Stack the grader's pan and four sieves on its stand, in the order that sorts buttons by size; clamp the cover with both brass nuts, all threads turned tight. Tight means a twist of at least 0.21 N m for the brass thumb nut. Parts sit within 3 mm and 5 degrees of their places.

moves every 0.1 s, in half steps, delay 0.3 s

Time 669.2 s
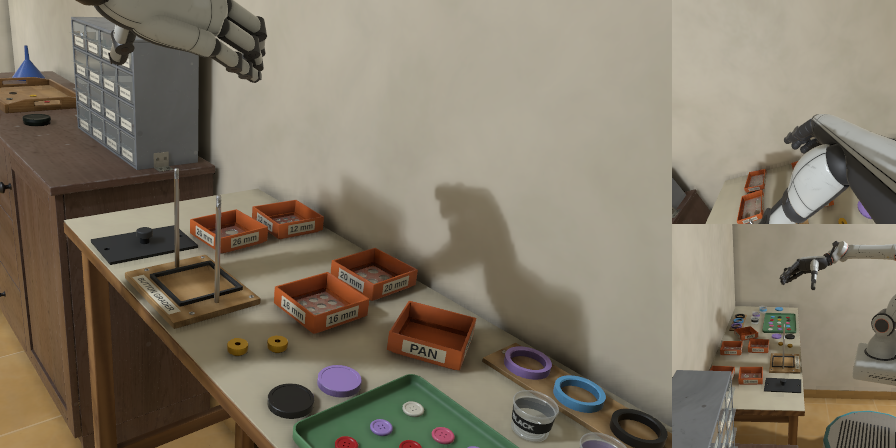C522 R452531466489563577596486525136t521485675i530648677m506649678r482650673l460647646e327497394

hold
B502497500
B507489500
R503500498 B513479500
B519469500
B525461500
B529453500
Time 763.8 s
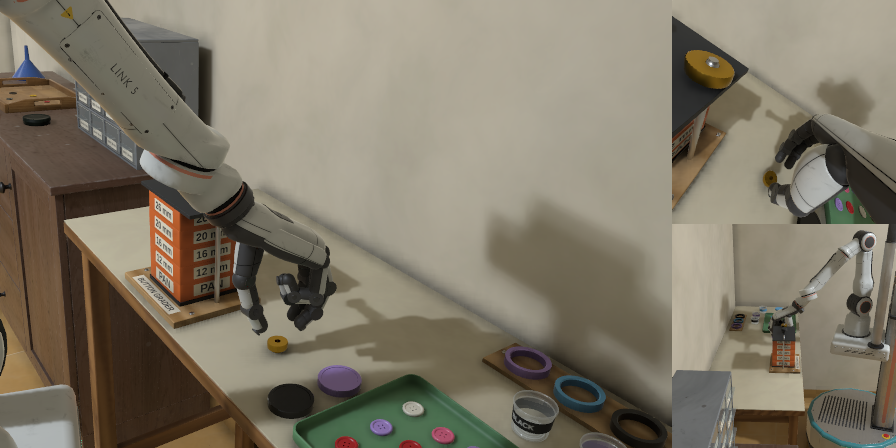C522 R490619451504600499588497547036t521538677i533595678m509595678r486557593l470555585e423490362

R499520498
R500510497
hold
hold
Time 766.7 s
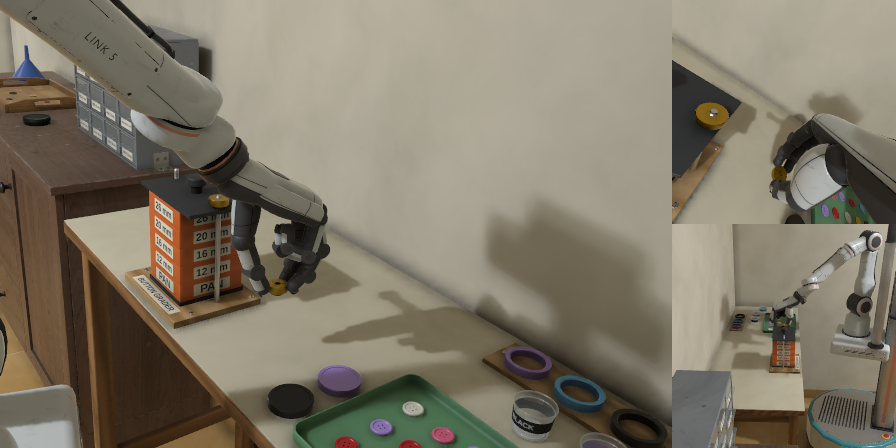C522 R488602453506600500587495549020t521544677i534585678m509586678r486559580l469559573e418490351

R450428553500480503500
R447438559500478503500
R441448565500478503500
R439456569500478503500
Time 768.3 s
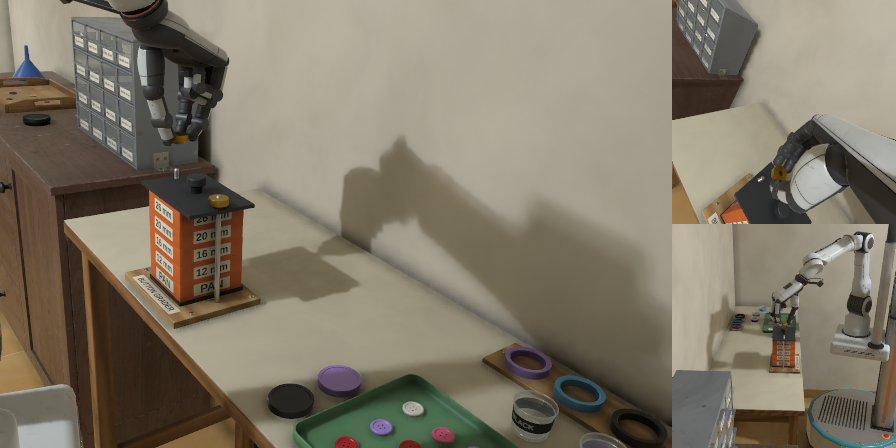C522 R442569504505600500546498589020t522544677i534585678m509586678r486560579l469559572e422491370

hold
hold
R500504500
R500510500
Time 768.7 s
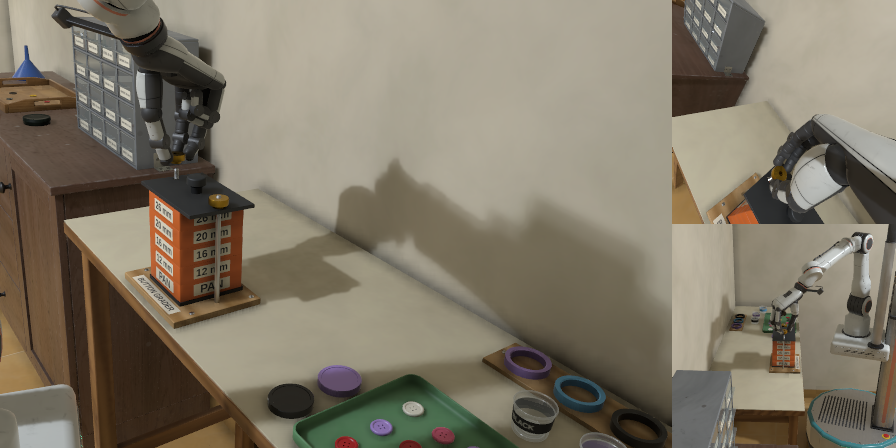C522 R441576505504600501545498590020t522544677i534585678m509586678r486560579l469559572e422491371

R499512498
R500512497
R500512497
R502514499
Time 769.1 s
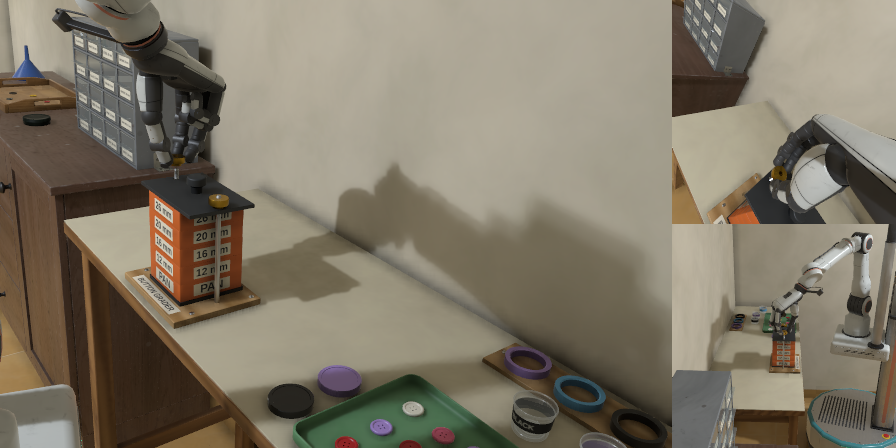C522 R441578505503600501545497589020t522544677i534585678m509586678r486560579l469559572e422491372

R500514497
R500512497
hold
R499500498
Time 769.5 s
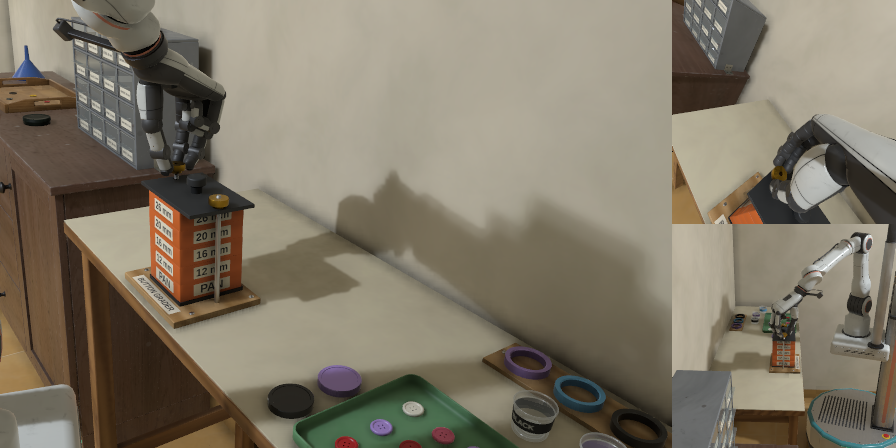C522 R441581505503600501545497589020t521544677i534585678m509586678r486560579l469559572e422491373

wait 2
R499498498t501511497i499495498m499494497r500501500
Rt500504499i500498499m500498499
Rt500499500i500501500m500501500r500499500
R504496499t500499500i500501500r500499500
R534498502500500503500t500498500i500502500m500502500
R559500505498500504500t500498500i500503500m500503500
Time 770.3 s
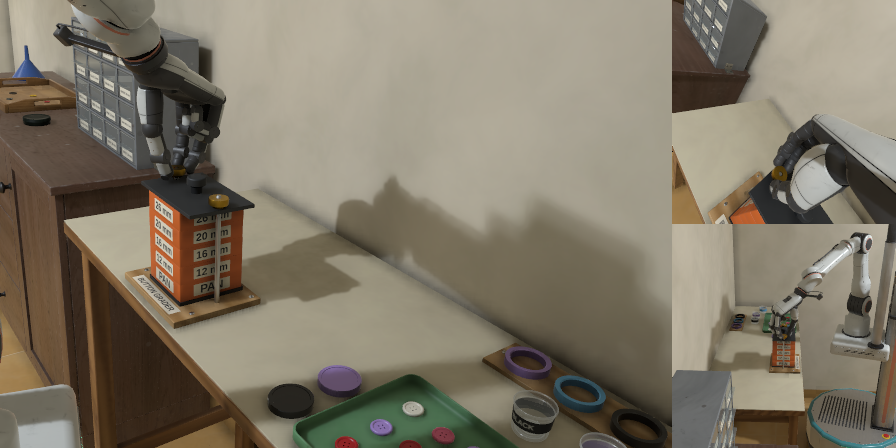C522 R441582505504600501545497589021t521543677i534585678m509586678r486561579l469559572e422491373

R528500517499500506500t499498499i500507500m500507500r500500502l500499502
R472500529t500497499i500508500m500507500r500499502
R440498531t502498499r500498508l501497507
R433498521t510504500r500499506l501498505
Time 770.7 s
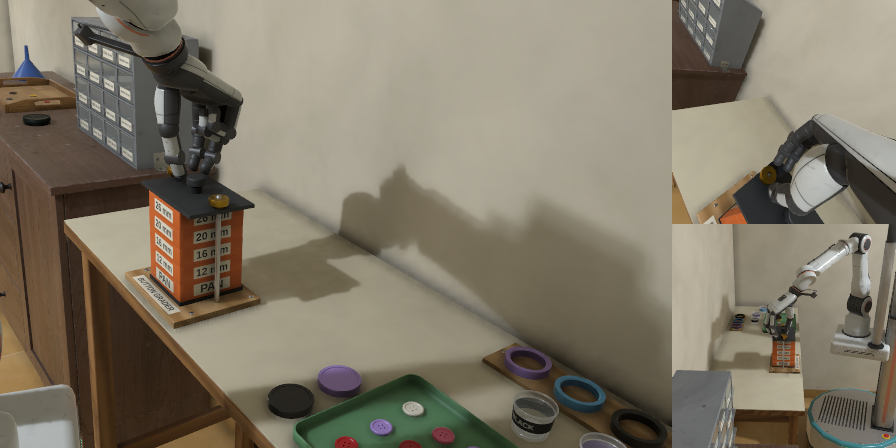C522 R448582506501600500545499589029t521539677i534588678m509589678r486560579l469559572e423492375

R445496487t512513499r500499504l501498508
R464498447t504508500r499501505
R505496441501500502500t500503500l501499505
R540498454t498500500r500501504
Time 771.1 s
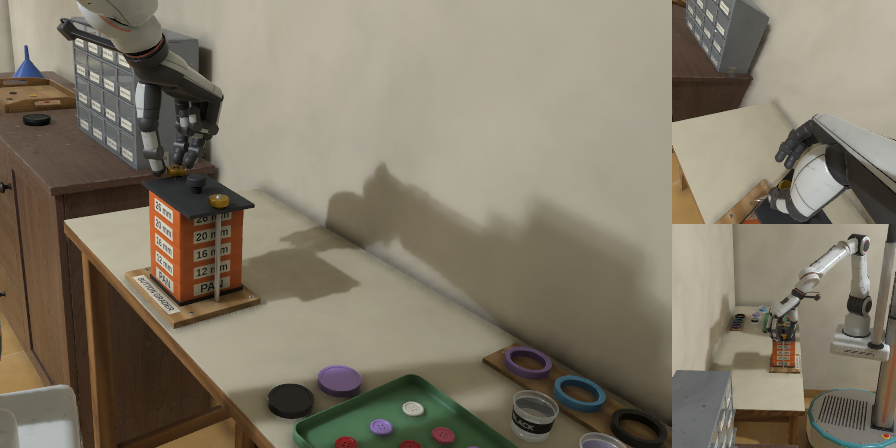C522 R437582511501600500544500590040t521534677i534595678m509595678r486558587l469556578e422493379

R563502464m499493498r500500503
R564502471t499499500m498487497r500499502
R558502506i498492499m499491498
R540502545i498490499m500499500r500499501
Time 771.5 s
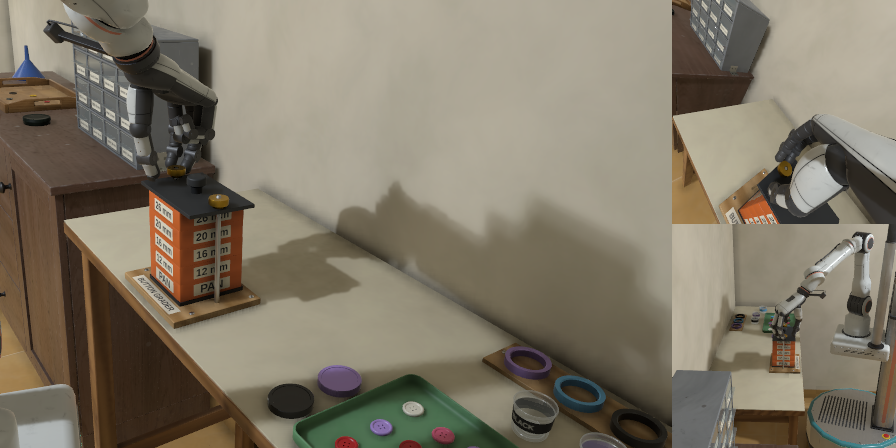C522 R438582502501600502544498590041t522538676i534595678m510605680r486559591l470555584e422491370

R497500555m501502500
R458500540i499500500
R439496529i500501500
R434498523t511506500
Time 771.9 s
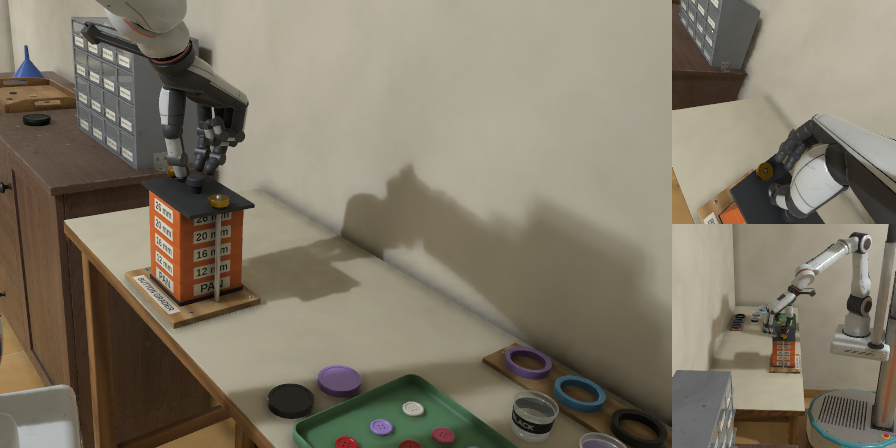C522 R449582506499600500545500590035t522537676i534594678m509593677r486557593l470555584e423491373

R444498490t512513499
R464500450i500501500
R505496441t500501500
R543498454t498499500
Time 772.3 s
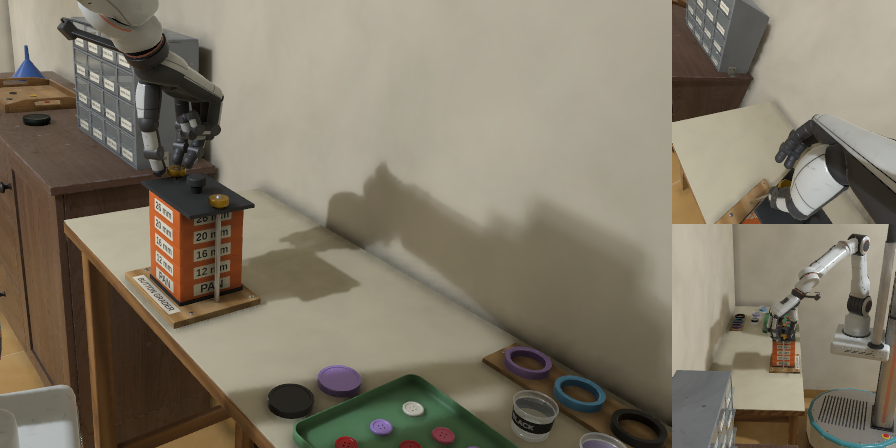C522 R437582511500600500544500590037t521536677i533594678m509595677r486557594l470555584e422493379

R565502463m498494499
R565502470m498488497
R556502507i498492498m499493498
R538500546i499490498m500499499
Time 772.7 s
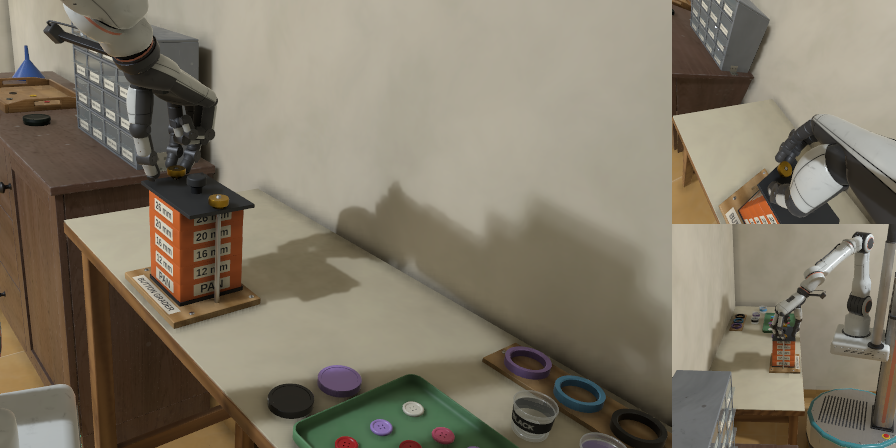C522 R438582502501600502544498590040t523539676i533595678m511605680r486557594l470555584e422491370

R497500555i500497500m500501501
R459500539i500500501m500502501
R439498529
R433498524t510505501i500501500
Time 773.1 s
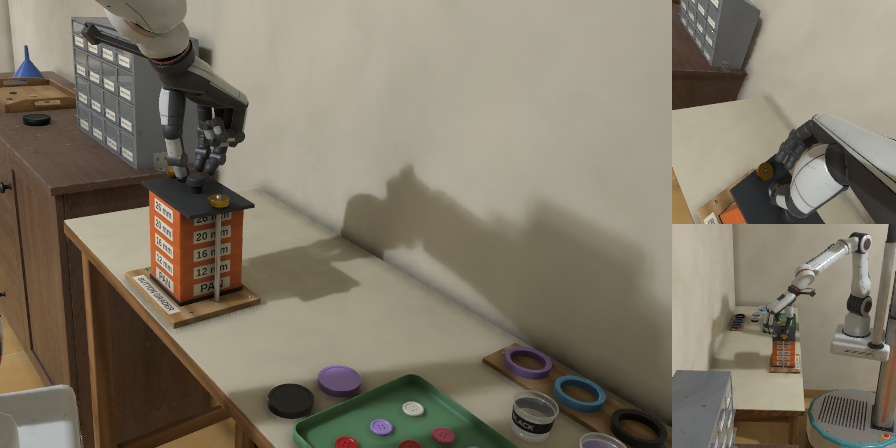C522 R449582504499600501544500590034t522538676i533595677m509593677r486557594l470555584e423491374

R443498491t512513500
R464498450t504508500
R505496441t500501500
R542498453t498498500
